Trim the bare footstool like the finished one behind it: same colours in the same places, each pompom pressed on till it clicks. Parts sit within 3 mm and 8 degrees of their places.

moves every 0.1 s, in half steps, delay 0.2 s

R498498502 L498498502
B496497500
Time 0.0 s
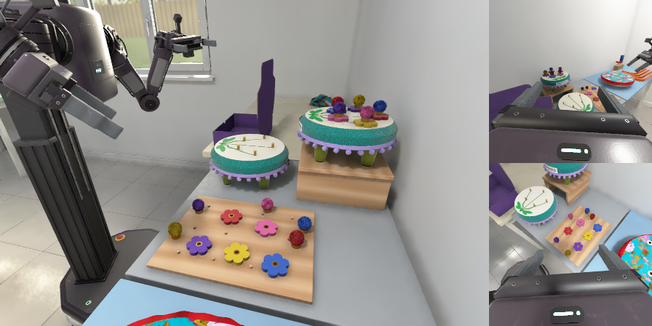C526 R447529350560573533549498413110e333490346 L462503494564507424424512437110e381560555

B485490500
B473482500
B467478499
B469480499
B480487500
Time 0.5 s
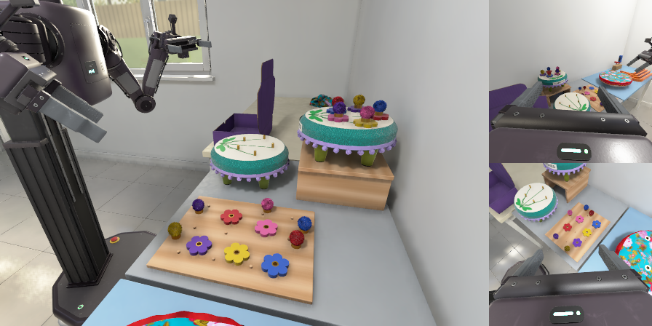C526 R440528345560574532549498413110e327490342 L455503489564507424423511437110e376560551

hold
hold
hold
L498500502
hold
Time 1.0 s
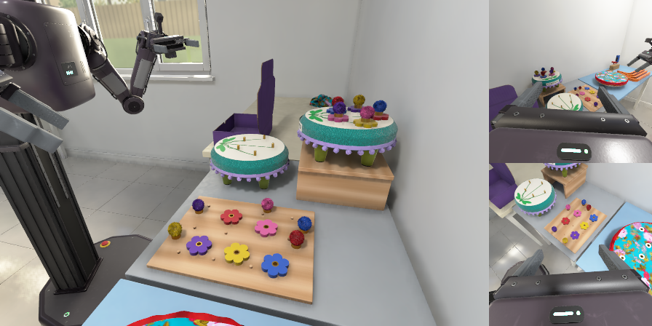C526 R434529339560573532549498413110e319490334 L449503483564507424424511437110e367560544

hold
hold
hold
hold
hold
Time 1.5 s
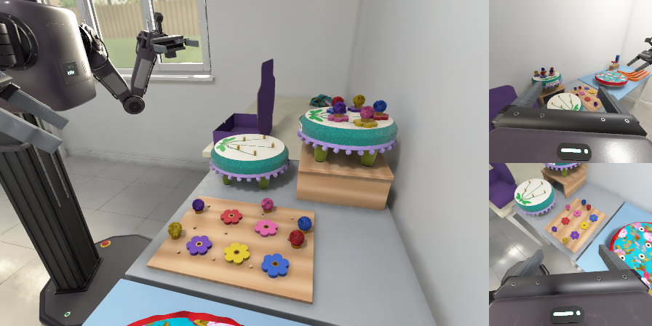C526 R433529338560573533549498413110e319490335 L448503482564507424423512437110e368560544

R508506501500502500500
R522516502500506500497
R542530503500512500500
R560538504500516500491
R572544505500520500500
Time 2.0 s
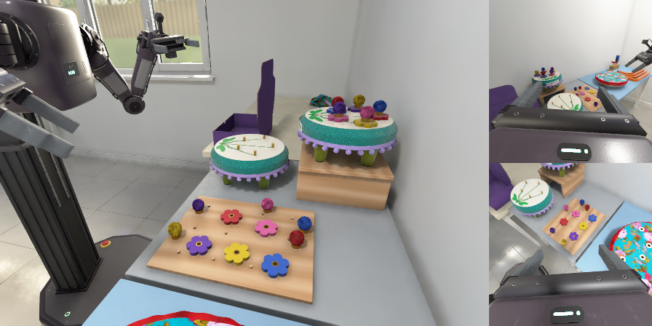C526 R437531338561573531546499411110e321490333 L448502482564507424423512437110e368560544

R578548506500524500491
R580548506500526500500e570510471
R580548504500526500492e578514474
R580548504500528500500
R580548504500530500492
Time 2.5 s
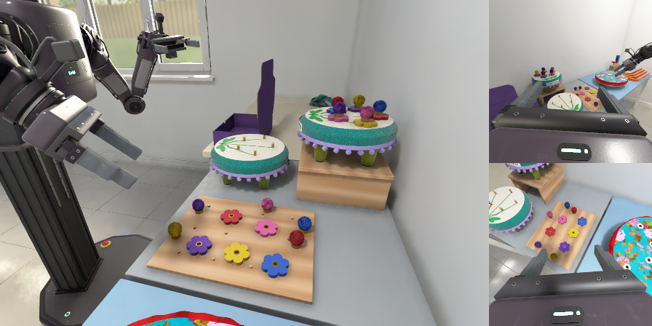C526 R459545339565574518527500404086e336492326 L448503482564507424423512437110e368560544

R580550504498530500500
R580550504498528502494
R580550504500528502500
R578552504500530500497
R574554503500528500500
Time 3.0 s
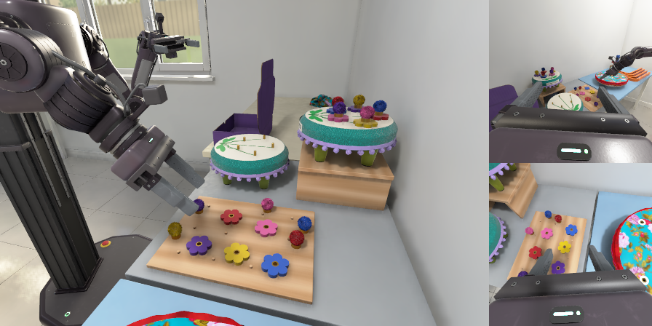C526 R484561340566575498497500400071e366496322 L448503482564507424424512437110e367560544

R572554503500526500500
R570558503498526500500
R566560503498524500500
R554558502500518500500
R542548501500514500500e558520532
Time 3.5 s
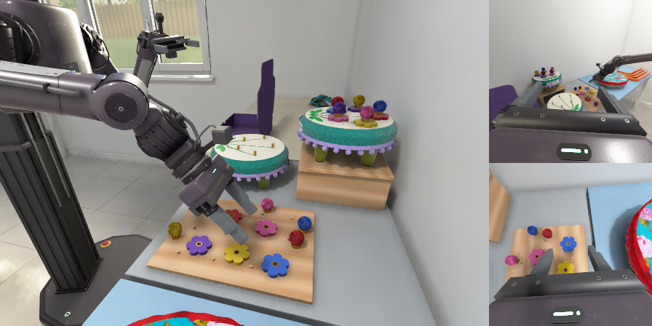C526 R505578340563575482473500404068e392503328 L448503482564507424424512437110e367560544

R526534500e540514525
R514518501e523510516
R502510500e513504509
Re506504504
hold
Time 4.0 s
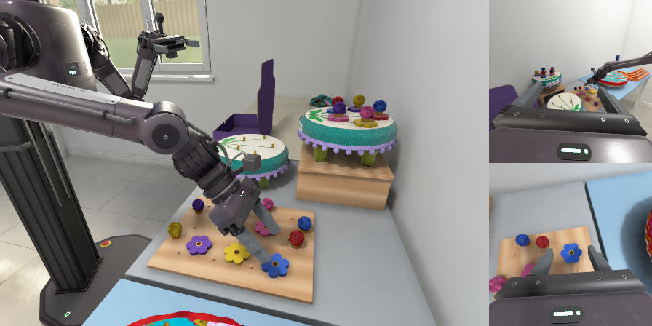C526 R512587340562576478467500406068e401506333 L448503482564507424423512437110e367560544

hold
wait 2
R498496502
R496494502
hold
hold
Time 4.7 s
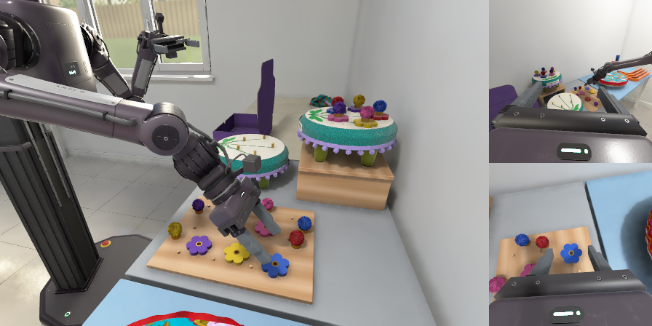C526 R512587340562576478467500406068e401507333 L448503482564507424423512437110e367560544

hold
R506514500500502500500
R512530499
R510536499
R506534498
R502526500
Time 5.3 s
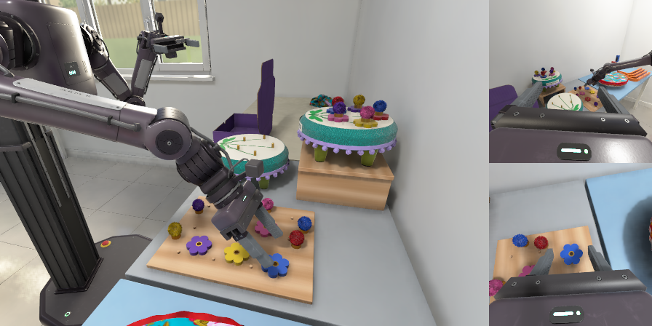C526 R514591340561576478466500406068e403509336 L448503482564507424423512437110e367560544

R500520502500500498480
R500512500
R498506500
hold
hold
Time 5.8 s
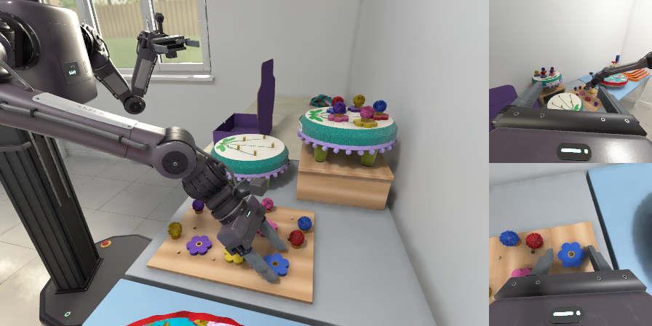C526 R515598339562575478466500406064e405512337 L448503482564507424423512437110e367560544

R498498502500500500491
R498498502500500500495
hold
hold
hold
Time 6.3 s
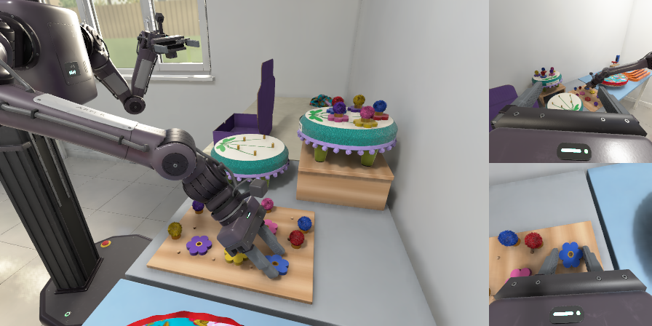C526 R515598339562575478466500406047e405512337 L448503482564507424423512437110e367560544

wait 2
R498482502
R497464508
R494446526500498500500
R490436549500496500500
R489438573500492500500
R488442589500488500500
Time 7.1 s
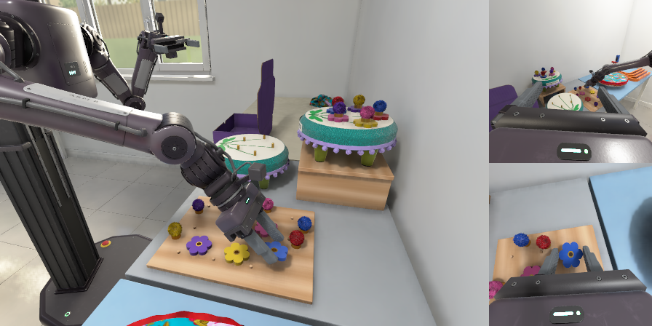C526 R514590343562575479467500406047e403509336 L448503482564507424423512437110e367560544

R485450597500484500500
R487454599500482500500
R485460601500482500500
R485462603500482500500
R485466603500482500500e529492520
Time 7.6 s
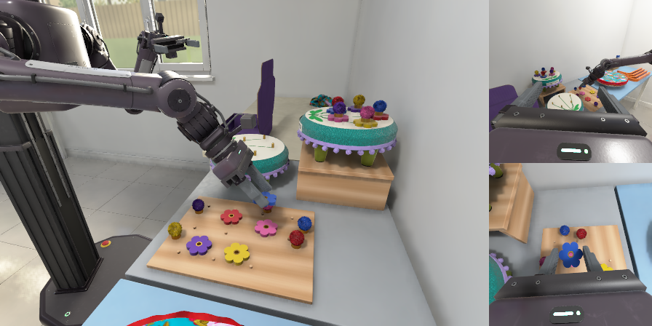C526 R511575372565575489482500402047e405506336 L448503482564507424423512437110e367560544

R484468607500480500500e532490524
R484470607500480500500
R484472605500480500500
R482476605500480500500
R482476607500482500500
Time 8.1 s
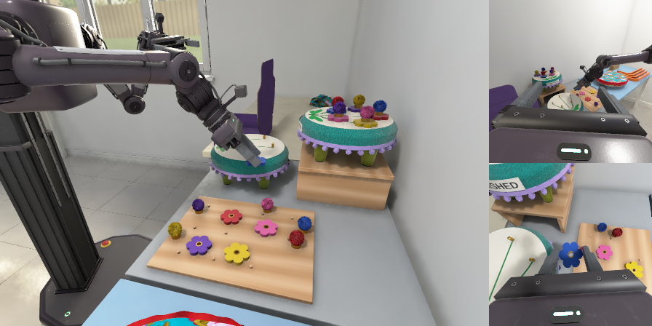C526 R507567398566575499499500400047e411504341 L448503483564507424423512437110e367560544

R484480609500482500500
R484484609500482500500
R482490607500484500500e542494557
R483496603500484500500e538498559
R484506589500486500500e530506552
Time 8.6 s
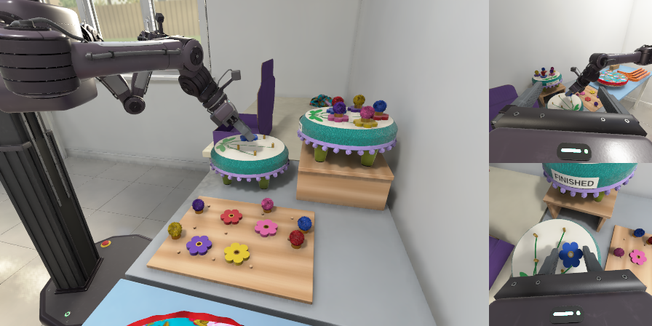C526 R503562428565575511517500401047e421505352 L448503483564507424423512437110e367560544

R487514571500490500500
R493518542
R495520518
R496512504
hold
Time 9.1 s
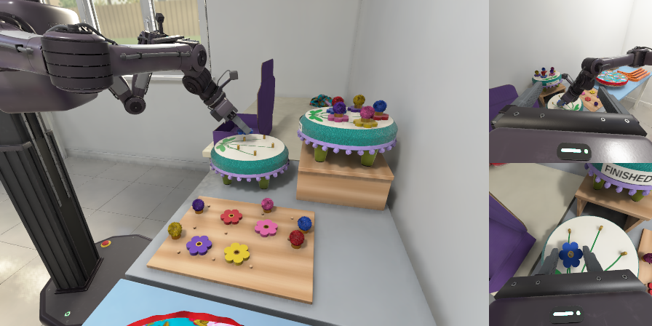C526 R501565448564575516525499403047e429505365 L448503483564507424423512437110e368560544

hold
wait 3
R498500498
hold
R498500498
hold
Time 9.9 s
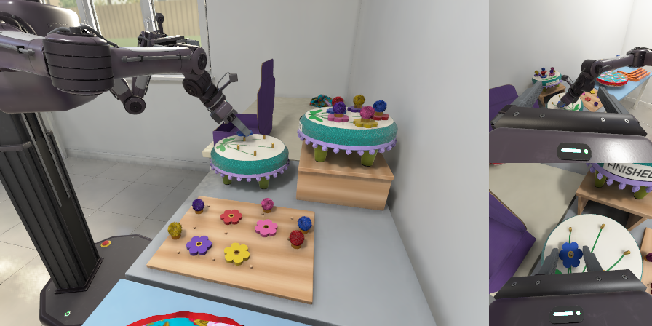C526 R500567448564575516525500403047e429506366 L448503483564507424423512437110e367560544

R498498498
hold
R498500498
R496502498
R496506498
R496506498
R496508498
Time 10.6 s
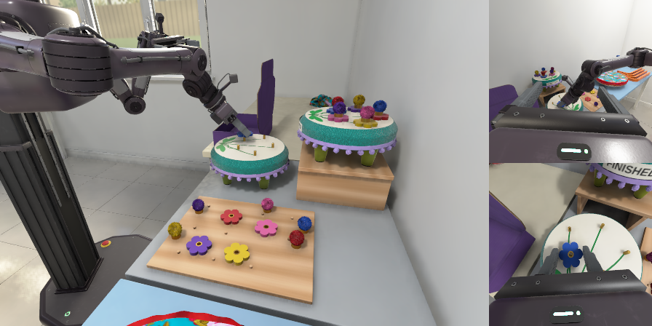C526 R500567447564575516525500403047e429506365 L448503483564507424423512437110e367560544

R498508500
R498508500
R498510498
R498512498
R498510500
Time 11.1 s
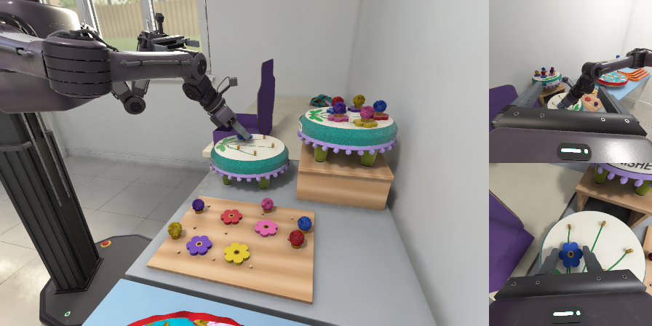C526 R500570447564575516525500403048e429507365 L448503483564507424423512437110e367560544

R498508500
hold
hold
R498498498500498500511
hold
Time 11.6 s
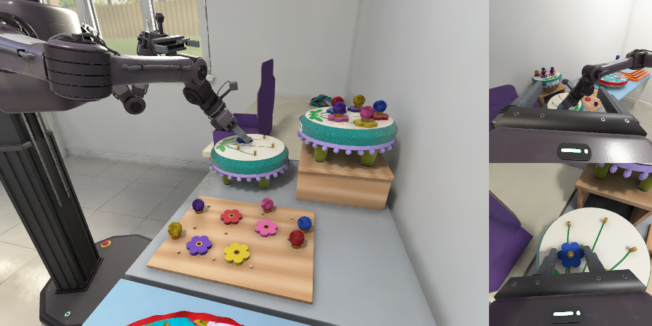C526 R500572447564575516525500403053e428509365 L448503483564507424423512437110e368560544

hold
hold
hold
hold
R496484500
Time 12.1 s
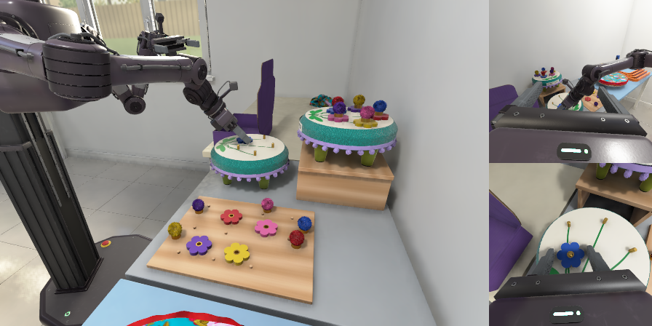C526 R500572447564575517526500403064e428508365 L448503483564507424423512437110e367560544

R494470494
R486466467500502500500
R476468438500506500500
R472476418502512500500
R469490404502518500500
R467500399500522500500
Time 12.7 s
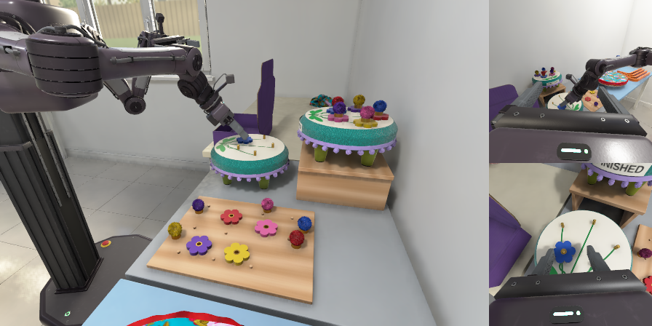C526 R497566440564575516524500403064e425506359 L448503483564507424423512437110e367560544

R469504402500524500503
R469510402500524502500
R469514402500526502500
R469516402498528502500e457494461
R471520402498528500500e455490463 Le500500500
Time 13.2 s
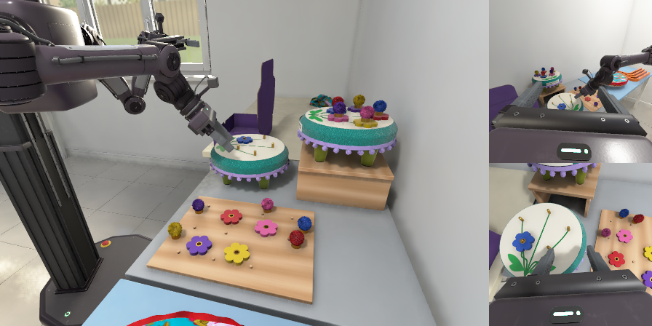C526 R488566410565576502501501400067e409505339 L448503483564507424423512437110e368560544

R471524402500526500500
R471526404500526502500
R471526406500526502500
R471530406500526500500
R471536406500524500500
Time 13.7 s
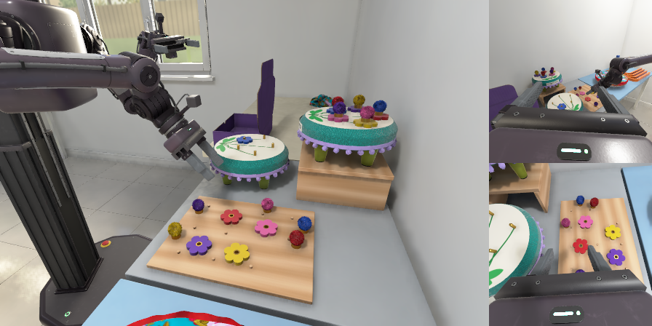C526 R480573383563576484475500403067e395503330 L448503483564507424423512437110e367560544

R474540412500522500500
R479538424500518500500
R484534443500512500500
R489528461500506500500
R492518477498502500500
